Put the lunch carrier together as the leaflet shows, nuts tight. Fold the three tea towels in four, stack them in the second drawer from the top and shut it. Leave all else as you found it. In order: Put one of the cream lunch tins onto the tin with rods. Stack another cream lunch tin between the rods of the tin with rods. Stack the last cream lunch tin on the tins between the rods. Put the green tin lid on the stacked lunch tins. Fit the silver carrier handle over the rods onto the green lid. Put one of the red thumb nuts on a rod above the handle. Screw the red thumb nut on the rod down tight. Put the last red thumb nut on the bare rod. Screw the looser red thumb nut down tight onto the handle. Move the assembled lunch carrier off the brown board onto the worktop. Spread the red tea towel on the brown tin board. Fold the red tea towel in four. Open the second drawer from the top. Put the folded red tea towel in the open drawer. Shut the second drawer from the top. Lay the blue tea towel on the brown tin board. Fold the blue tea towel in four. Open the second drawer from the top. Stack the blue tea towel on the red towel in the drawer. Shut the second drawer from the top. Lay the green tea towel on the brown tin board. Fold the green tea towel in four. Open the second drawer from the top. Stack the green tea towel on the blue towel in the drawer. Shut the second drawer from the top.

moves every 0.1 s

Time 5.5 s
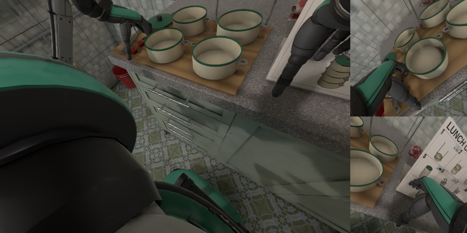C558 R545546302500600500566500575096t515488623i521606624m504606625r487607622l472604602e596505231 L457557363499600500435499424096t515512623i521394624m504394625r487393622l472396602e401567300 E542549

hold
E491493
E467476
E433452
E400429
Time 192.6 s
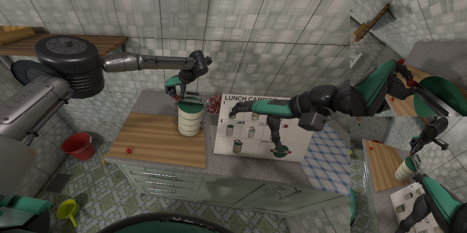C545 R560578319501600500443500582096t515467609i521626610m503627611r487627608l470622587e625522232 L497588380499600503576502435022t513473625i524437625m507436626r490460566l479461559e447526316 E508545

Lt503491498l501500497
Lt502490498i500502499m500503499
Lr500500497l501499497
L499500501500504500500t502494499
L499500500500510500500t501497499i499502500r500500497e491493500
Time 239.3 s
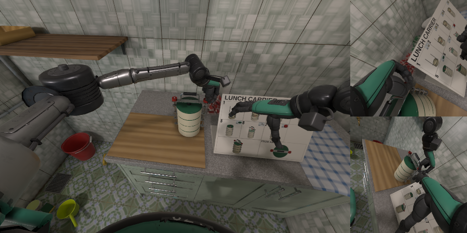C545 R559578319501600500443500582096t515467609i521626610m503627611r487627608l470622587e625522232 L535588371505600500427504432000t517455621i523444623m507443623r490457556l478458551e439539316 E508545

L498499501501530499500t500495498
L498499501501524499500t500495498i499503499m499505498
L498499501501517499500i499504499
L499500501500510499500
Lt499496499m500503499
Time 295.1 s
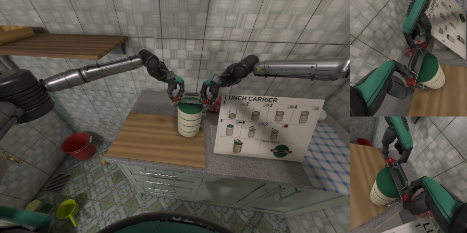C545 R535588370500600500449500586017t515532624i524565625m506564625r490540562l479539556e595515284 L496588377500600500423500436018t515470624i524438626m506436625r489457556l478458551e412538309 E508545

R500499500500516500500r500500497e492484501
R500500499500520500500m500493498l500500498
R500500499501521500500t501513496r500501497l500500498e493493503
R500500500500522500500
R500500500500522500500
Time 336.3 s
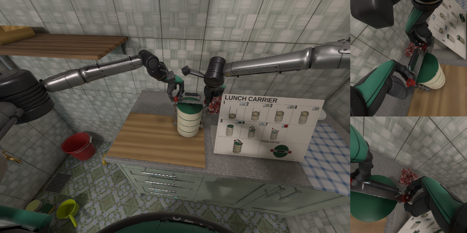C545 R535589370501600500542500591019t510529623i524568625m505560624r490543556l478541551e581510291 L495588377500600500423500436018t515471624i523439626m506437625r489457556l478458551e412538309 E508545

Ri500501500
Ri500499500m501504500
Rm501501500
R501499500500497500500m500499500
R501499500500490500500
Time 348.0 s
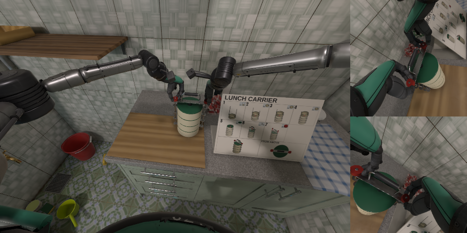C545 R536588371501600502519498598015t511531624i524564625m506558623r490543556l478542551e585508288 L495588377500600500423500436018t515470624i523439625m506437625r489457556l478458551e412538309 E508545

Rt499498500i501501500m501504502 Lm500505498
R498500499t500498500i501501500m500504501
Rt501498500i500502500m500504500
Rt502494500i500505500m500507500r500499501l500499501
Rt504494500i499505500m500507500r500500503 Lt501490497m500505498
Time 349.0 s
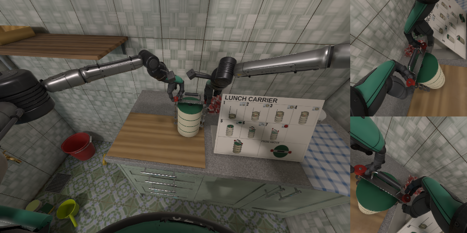C545 R535589370501600501512499599030t514524624i524569625m506570625r490540564l479539558e586508288 L496588377500600500423500436018t515470624i523438626m506436625r489457556l478458551e412538309 E508545

R500499500499477500500
R500499499500471500500
R501499499500468500500r500500501
R501499500500468500500
R500499501501474501500
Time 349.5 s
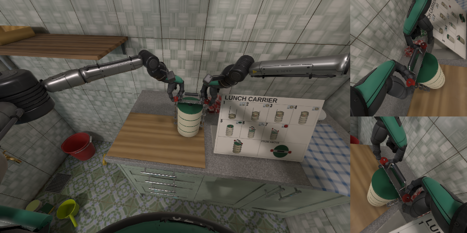C545 R535589370501600500465500594030t515524624i524569625m506570625r490540566l478539559e593513285 L495588377500600500423500436018t515470624i523438626m506436625r489457556l478458551e412538309 E508545

R500499500501481501500
R500499499500489500500m500500501
hold
hold
hold
R500500500
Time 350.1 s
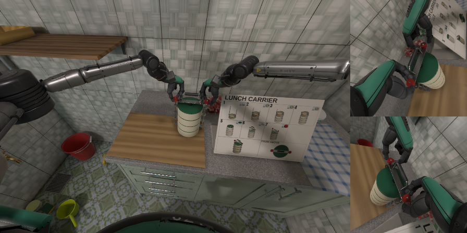C545 R535588370500600501448499586030t515524624i524569625m506570626r490540566l478539559e596517284 L496588377500600500423500436018t515470624i523438626m506436625r489457556l478458551e412538309 E508545

R500501500t500502501i500497500m500496500
Rt500504501i500495500m500494500
Rt500504500i500495500m500494500
Rt500506500i500495500m500495500
Rt501504499i499498500m500498499
Rt501512496i499495498m500495497r500500498l501501498
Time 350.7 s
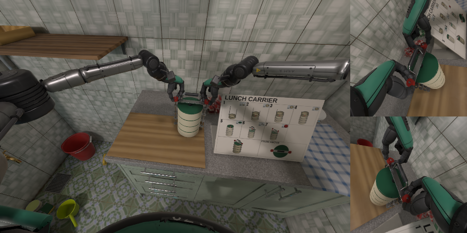C545 R535589371500600501448499586020t515529625i524564626m506564626r490540566l478539559e596517284 L496588377500600500423500436018t515470624i523438626m506436625r489457556l478458551e412538309 E508545

Rt502520493i498491496m499492495r500500497
Rl501500497
Rt502520493i498489496m500491496r500500497l501500497
Rt503521492r500500497
Rt503522492i498488497m500490497r500500497l500500498
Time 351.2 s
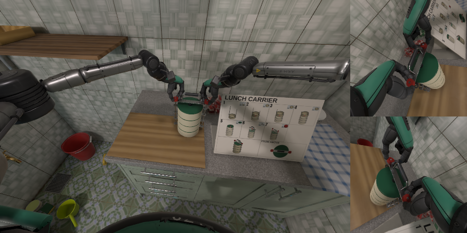C545 R535589370500600501448499586016t515531624i524564625m506562624r490540561l479540555e596517284 L496588377500600500423500436018t515470624i523438626m506436625r489457556l478458551e412538309 E508545

Rr500500497l500500498
hold
Rt502522492i498488496r500501497l500501498
Rt502520493i498489496m500492496l500501498
R500499500t502518494i499490497m500493497
Rt502517494r499501498l500501499
Ri499491497l500501499
Rt501516495m500494497r499501499
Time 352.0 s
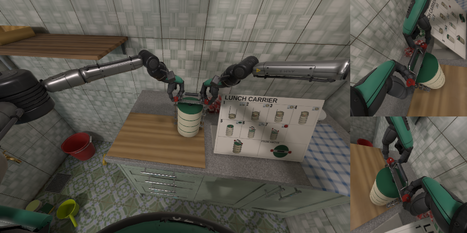C545 R535589371500600501448499586016t515531624i525564625m506562625r490541557l478541552e596517284 L496588377500600500423500436018t515470624i523438626m506436625r489457556l478458551e412538309 E508545

Rr500502499
hold
Rt502517494m500493497 Lt500494498i500503499m500503499
Lt499500500i500501500m500501500
Lt500501500i500499500m500499500
Rt502519494i498490497m499492497 Lt500501500i500498500m500498500
Lt500502500i500497500m500497500
Ri498489497 Lt500503500i500497500m500497500
Lt500504500i500494500m500496500r500502504l501502502
Lt500502500r500501503l501502503
Lr500502507l501502506
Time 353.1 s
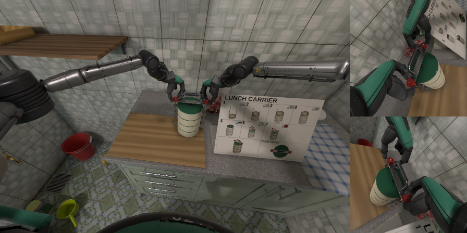C545 R535589371500600501448499586016t515531624i525563625m506562625r490543556l478541551e596517284 L495588377500600500423500436030t514475624i524431626m507431625r490458559l479460553e412538309 E508545

Rt502517495i498490497m500493498 Lr500500504
L500499500500496500500r500500504
Rt502516495i498491497m500494498 L500500500500490500500r500500502l500500502
Rt502515495 L500500499500482500500r500500502l500500502
Rt501514495i498492497 L500500499500474500500
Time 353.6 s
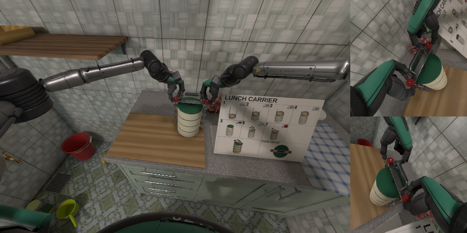C545 R535589371500600501448499586017t515531624i524564625m506562625r490543556l478541551e596517284 L496588377500600500437500423030t514475624i524430626m507430625r490459564l478461558e411537309 E508545

Rt501513496m500495498 L500500500500469500500r500500501
L500500500500467501500r500501501e510493505
Rt502515495m500494497 L500500499500470501500
Rt502517494i498491497 L501500499500477500500r500501501
Ri498490497m500493497 L501500500500486500500
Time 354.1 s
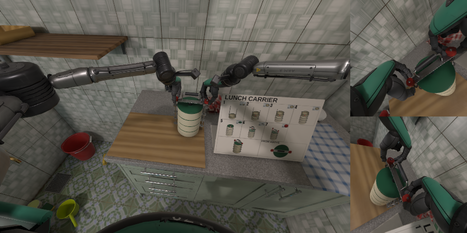C545 R535588371500600501448499586017t514531624i524564625m506562625r490543556l478541551e596517284 L495588377500600500482500402030t514475624i524430626m507430625r490460566l478461559e416535311 E508545

Rt502518494i498489497 L500500500500494500500l500500501
Rt502519494m500492497
Rt502520493i498488496
Ll501500500
Rt502519494
hold
Rt502518494i498489497m500493497
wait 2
Rt502516495i499490497m500494498 L500500500
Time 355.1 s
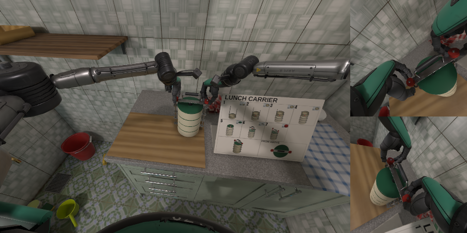C545 R535588371500600501448499586017t514531624i524564625m506562625r490543556l478541551e596517284 L495588377500600500485500401030t514475624i524430626m507430625r490460566l479461560e417535311 E508545

L499500501t501497500i500505500m500503500
Ri499491497 Lt501495500i500507499m500508500
Rt502515495 Li500507499m500505500
Rm500495498 Lt500496500i500506500m500505500
Rt501514496 Lt500499500i500501500m500501500
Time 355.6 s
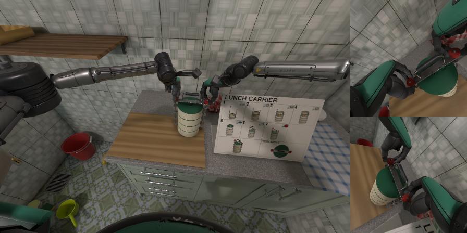C545 R535588371500600501448499586017t514531624i524564625m506562625r490543556l478541551e596517284 L495588377500600500485500401021t515472625i524437626m507436626r490460566l479461560e417535311 E508545

Lt501485496i499506498m499507497r500500499l500500499
Lt503471489i498513495m499513494r500500497l500500497
Rt502515495i498491497 Lt504464484i497517493m499516492
Lt504466485r500500497
Li497518493m499517492r500500497l501499498
L500499500l501499498
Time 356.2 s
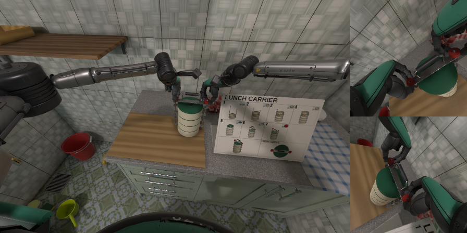C545 R535588371500600501448499586017t514531624i524564625m506562625r490543556l478541551e596517284 L495588377500600500485500401016t514469624i523437625m506438625r490460562l479460556e417535311 E508545

Lt505468486i498517494m499516493r500500497l501499498
Rt502516495i498490497m500494498 L500499500500501500500t505470487i498516494m500515493r500499497l500500498
L500499500500506500500t505471488i498515495m500514494l500500498
L500499500500512500500t505472489m501513494r500499497l500500498
L500499500500516500500t504476491i498513495m500511495l500499498
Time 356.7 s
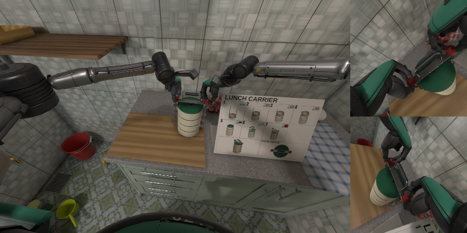C545 R535588371500600501448499586017t514531624i524564625m506562625r490543556l478541551e596517284 L495588377500600500473500404016t516469624i524437625m506439625r490459558l479460553e415535311 E508545

L501499499500515500500t502482494i498510497m500508497r500499498l500499498
L501499499500510499500t500483495m500507498
Lt499482494i498511497r500499499l500499499
Lt499479493i498513496m500508497r500499499
Lt499477491i498514495m500509496
L501499499500501500500t498476491
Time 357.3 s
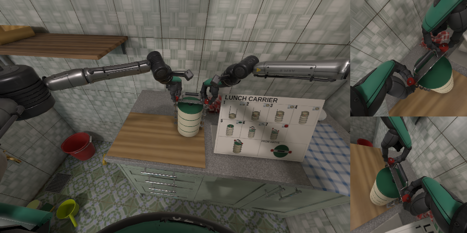C545 R535588371500600501448499586017t514531624i524563625m506562625r490543556l478541551e596517284 L495588377501600500462500408016t518470624i523437625m506440625r490458556l478458551e413536309 E508545

L501499499500507500500r499499500
L502499498500513500500t498475491i499515495
L501499498500516500500t498475490m499509496
L501499499500516500500e496498498
L502499499500510500500
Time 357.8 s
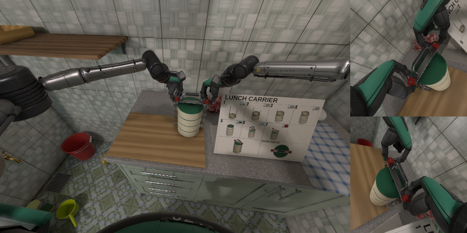C545 R535588371500600501448499586017t514531624i524563625m506562625r490543556l478541551e596517284 L495588378500600500444500417016t518469624i524436626m506441625r489457556l478458551e412536309 E508545

Lt496476491m500507497
hold
hold
L501499498500508500500t495478492i498515495m500506497
L501499498500515500500
Rt502516495i499492497m501496498 L501499498500517499500t494479492i498514495m500505497
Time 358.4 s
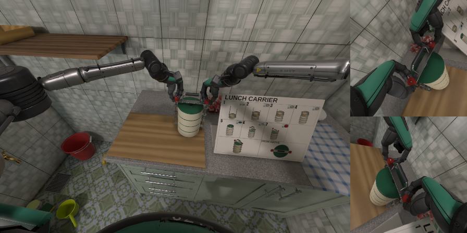C545 R535588370500600501448499586017t514530624i524563625m506562625r490543556l478541551e596517284 L495588378500600500434500425016t518469624i523435626m506442624r489457556l478458551e411536309 E508545

L502499498500516499500t493479492i499514495m500504498
L502499498500511500500
Lt493478491i500516494
Rt502519494i498492497m500495498 Lt492477491m500504498
L502499497499502500500t492476491
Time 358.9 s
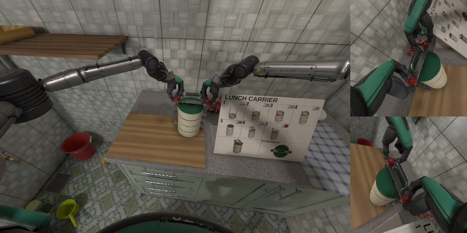C545 R535588370500600501448499586017t514530624i524562625m506562625r490543556l478541551e596517284 L495588378500600501424501435016t518469624i522434626m506442624r489457556l478458551e411538308 E508545

Rt502520493i498491497 Lt492475490i499520493m500505498
Lt492474489
Rt502521493 Lt496481493i499515495m500504498
Lt498493498i500505499m500501499
Rm500494498 Lt500501500i500499500m500499500
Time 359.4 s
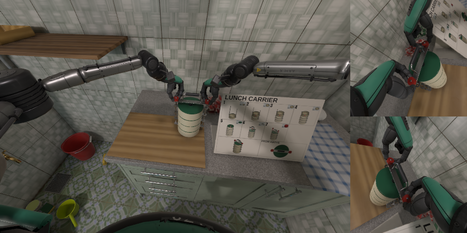C545 R535588370500600501448499586017t514530624i523563625m506562625r490543556l478541551e596517284 L495588378500600501424501436017t518469624i522434626m506442624r489457556l478458551e411538309 E508545

Lt500501500i500498500m500499500
Lt500501500i500497500m500498500
Lt500501500i500497500m500497500
Lt499504500i500496500m500493500r500501501l500501501
Lt498504500i501499500m500490501r500501502l500500503
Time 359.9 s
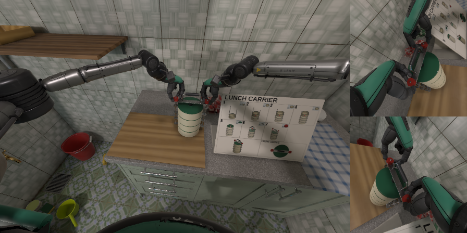C545 R535588371500600501448499586017t514531624i523563625m507562625r490543556l478541551e596517284 L495588377500600500423500436026t518474624i522429626m506436624r490458556l478458551e411538309 E508545

Rt503519494 Lt497504500m501490501r500502506l500501504
Lt498501500i501502500m501496501r500501504l501502506
L499500500500499500500r500501507
L499500500500493500500t499500500i501501500m500502500l501501502
L500500500500486500500r500501503l500500502
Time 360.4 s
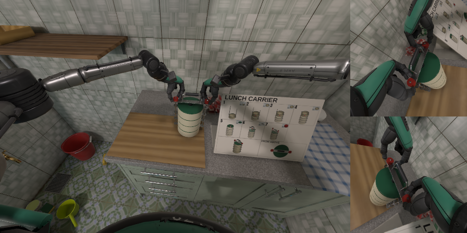C545 R535588371500600501448499586017t514531624i523563625m507562625r490543556l478541551e596517284 L495588377500600500426500433030t516476624i523431626m507430625r490459564l478460558e411537309 E508545

L500499499500477500500r500500502
L500499499500471500500
L499500499499468500500l501500501e508493504
L500500500499468500500
L501499500500474501500l501501501
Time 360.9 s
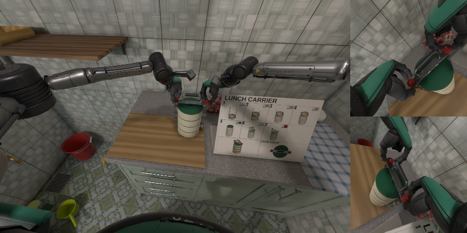C545 R535589371500600501448499586017t514531624i523563625m507562625r490543556l478541551e596517284 L495589377501600500473500404030t515476624i524431626m506431625r490459566l479460559e414536310 E508545

L500500499500481501500
Rt502518494i499491497m499495498 L500499500500490500500
hold
hold
Rt503518494m500494498 L500500499500500500500
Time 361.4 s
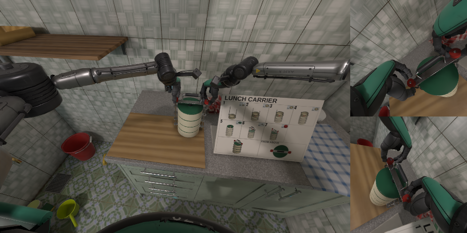C545 R535589371500600501448499586017t514531624i524563625m506562625r490543556l478541551e596517284 L495588377500600500485500401030t515476624i524431626m506431625r490460566l479461560e417536311 E508545

L500500499
R500499500
hold
L500500499
L500499498t500497500i500505500m500503500
L500499498t500492500i500507500m500509500
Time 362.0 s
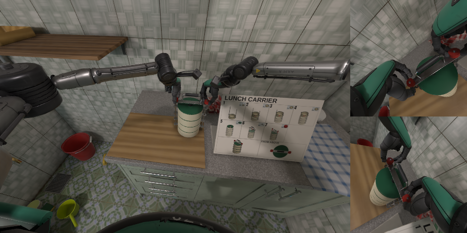C545 R535589371500600501448499586017t514531624i524563625m506562625r490543556l478541551e596517284 L495589377500600500485500401030t515476624i524431626m506431625r490460566l479461560e417536311 E508545

Lt500490500m500505500
Lt500495500i500507500m500505500
Lt500494498i499505498m500504498
Lt502481493i498512496m499511495r500500497l500500498
Lt503472488i497514494m499514493l501500497
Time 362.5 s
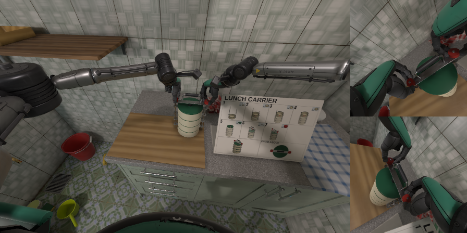C545 R535589371500600501448499586017t514531624i524563625m506562625r490543556l478541551e596517284 L495588377500600500485500401018t515470624i524438626m506437625r490460566l479461559e417536311 E508545

Lt502478492i498511496m499511495
Lt502477492i498512496m500512495r500500497l501499497
Lt502476492i498513496m500513495
L499499500500501500500t502476491r500500497l500500498
L500499499500507500500t502477492i498512496m499512495r500500497l500500498
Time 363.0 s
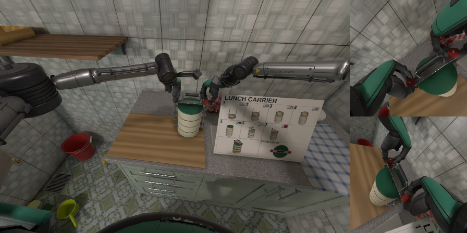C545 R535589371500600501448499586017t514531624i524563625m506562625r490543556l478541551e596517284 L495588377500600500485500401017t516469624i524439626m507437625r490460561l479460555e416536311 E508545

L500499499500513500500t502478492l500500498
L500499499500516500500t501479493i498511496m499511496r500499497l500499498
L500499499500515500500t500477492i498512496l500499498e494498498
L500499499500510500500t499475490i498514495m500511495r500499498
Lt498473489i498515494m500512494r500499498l500499498
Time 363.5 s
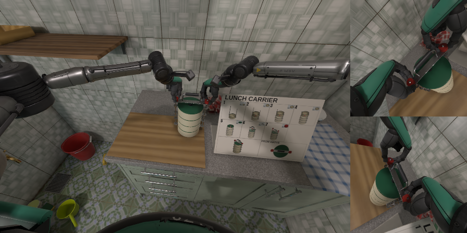C545 R535589371500600501448499586017t514531624i524563625m506562625r490543556l478541551e596517284 L496588377500600500463500407016t519469624i523438626m506439625r490459558l478460552e414535310 E508545

Lt497474490m500511495
Lt496474490r500499499l500499499
L500499499500501499500r500498499
L500499499500507499500
L500499499500513500500t495474490
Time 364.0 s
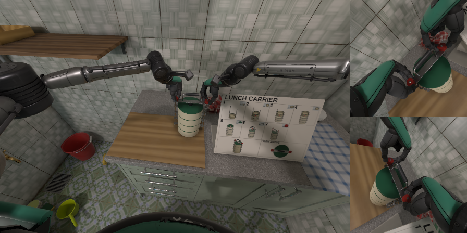C545 R535588371500600501448499586017t514531624i524563625m506562625r490543556l478541551e596517284 L495588377500600500459500409016t519469624i523438625m506439625r490457556l478458551e413535309 E508545

L501499499500516500500
L501499499501516500500
L501499499501511500500t492474490i499515495
hold
Lt490474490m500509496
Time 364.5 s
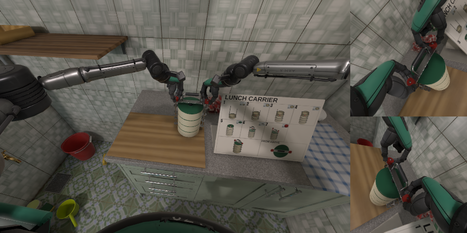C545 R535588371500600501448499586017t514531624i524563625m506562625r490543556l478541551e596517284 L495588377500600500441500419016t521469624i524437626m506439625r490457556l478458551e412536309 E508545

Lt489475490
L500499498499502499500
L500499499499508499500t489476490i497514495
L500499499500514500500t489477490
L501499499500516500500t492477491
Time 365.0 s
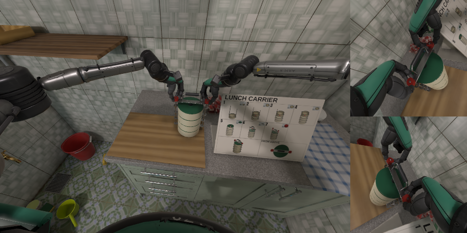C545 R535588371500600501448499586017t514531624i524563625m506562625r490543556l478541551e596517284 L495588377500600500433500425015t513468624i525437626m505439625r490457556l478458551e411536309 E508545

L501499499500516500500t497479492e501500500
L501499499500511500500t497478492i497515495
L502499498
hold
hold
Rt503514496i498493498m500496498 Lt496483494i497512496m500506497
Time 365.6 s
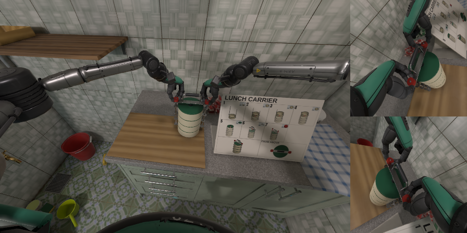C545 R535589371500600501448499586017t514530624i524563625m506562625r490543556l478541551e596517284 L495588377500600500423500436016t514469624i525437626m505440625r490457556l478458551e412537309 E508545

Rt501505499i499498500m500498500 Lt499494498i499504499m500502499
Rt500499500i500501500m500501500 Lt500501500i500499500m500499500
Rt500499500 Lt500501500i500499500m500498500
Rt500499500i501502500m500502500 Lt499502500i500498500m500497500
Rt500499500i500503500m500503500 Lt499502500i500497500m500497500
Rt501496500i500505500m500507500r500499501l500499501 Lt500505500i500494500m501493500r500501501l500501501
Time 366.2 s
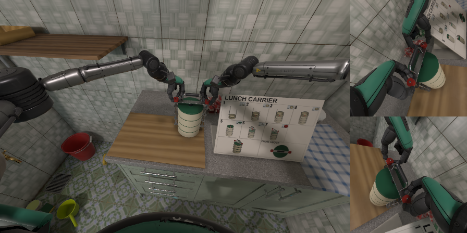C545 R535589371500600501448499586022t514527624i524565625m506564625r490543556l478541551e596517284 L496588377500600500423500436021t515472624i525435626m505437625r490457556l478458551e412537309 E508545

Rt501495500r500499502l501498503 Lt500506500m501491500r500501502
Rt501496500r500498506l501498505 Lt501504500i499497499m501493500r500502506l501502505
Rt501499500r500499504l500499503 Lm501497500r500501504l501501504
Ri500501501l500500502 Lm501500500r500502507l501502504
Rr500498503l500500502 Lm500501500l500501505
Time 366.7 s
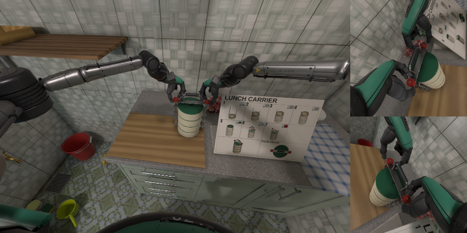C545 R535589371500600501448499586031t515523624i524570625m506570625r490541561l478539555e596517284 L496588377500600500423500436033t515477624i524430625m506429625r490459561l478461555e412537309 E508545

Rr500498503 L499499500m500501500r500501505
R500497500r500499503 L499497500
R500494500r500500502l500500502 L500495500
R500489499 L500491500
R500484499r500501502 L499486500
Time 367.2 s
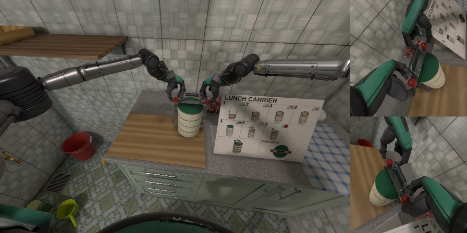C545 R535587371500600501448499586031t515523624i524570626m506570625r490539564l478539558e596516284 L495587377500600500423500436033t515477624i524430625m506429625r490460566l478461559e412536309 E508545

R500480500l501500501 L498481500l501500500
R501476499500501500500t500498500i500502500m500502500e500488496 L497479499t500503500i500496500m500496500
R503471497500505500500t500496500i500504500m500504500 L493475497500498500500
R506465496500508500500t500498500i500502500m500502500 L487473495500495500500
R509462494499510500500t500494500i500506500m500506500 L481470492500494500500t500505500i500495500m500495500e483485492
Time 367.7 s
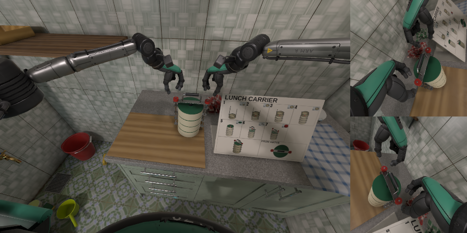C545 R536572370500600501454499589037t515521624i524573626m506573625r490540566l479539559e597509280 L492574376500600500425500434039t515480624i524426625m506426625r490460566l479461560e408532307 E508545

R511462494499511500500t500498500i500502500m500502500 L477473489499494500500t500503500i500498500m500498500
R514467494499511499500t500493500i500507500m500507500 L475478488499492500500t500507500i500494500m500494500
R517474495499512499500t500498500i500501500m500501500 L474484488499490500500t500503500i500498500m500498500
R521479496500514500500t500493500i500506500m500506500 L471488487500488500500t500507500i500493500m500493500
R523481496500515500500t500498500i500501500m500501500 L469490485500487500500t500502500i500498500m500498500
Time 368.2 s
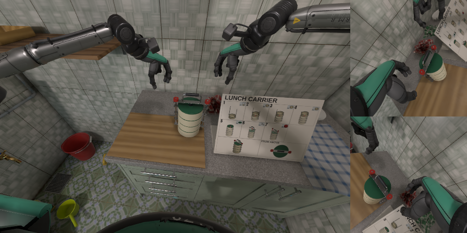C545 R545556367500600500475500597048t515515624i524578626m506579625r490540566l479539559e600501274 L479563369501600500437500422051t515486624i524420625m506420625r490460566l479461560e397527300 E508545

R525481496500515500500t500493500i500507500m500506500e504488487 L468491483499488501500t500507500i500493500m500493500
R526480496500515500500t500499500i499501500m500501500 L468490483499488501500t500502500i500499500m500499500
R527479495500515500500t500494500i499506500m500506500 L471491485500489500500t500506500i500494500m500494500
R527480495499515499500t500498500i500502500m500502500 L475493488500491500500t500502500i500499500m500499500
R524482496499513499500t500494500i500506500m500506500 L483496492499494501500t500505500i500495500m500495500
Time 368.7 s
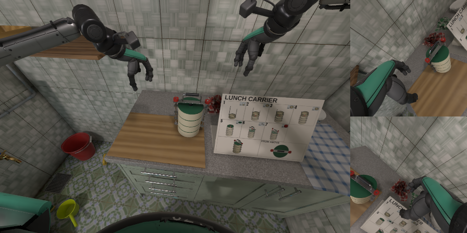C545 R559545365500600500503500600061t515509624i523585626m506585625r490540566l479539559e603496267 L463559361501600500455501411064t515493624i524413625m506413625r490460566l479461560e385527288 E508545

R521485497500511500500t500498500i500502500m500502500 L490497495499496501500
R516490498500508500500t500496500i500503500m500504500
R510494499500505499500i500502499 L499499500m500499500
R504497500 L500500500
hold
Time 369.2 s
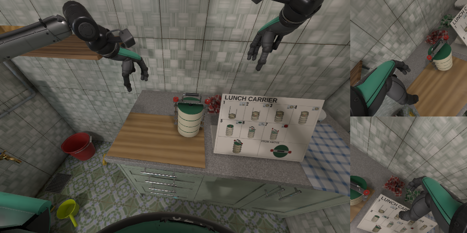C545 R566540364500600500516500599069t515505624i524589625m506589625r490540566l479539559e603494264 L460558360500600499459500409070t515496624i524411625m507410625r490460566l479461560e384527286 E508545

R499499500500500500500
hold
E497500
E482498
E453494
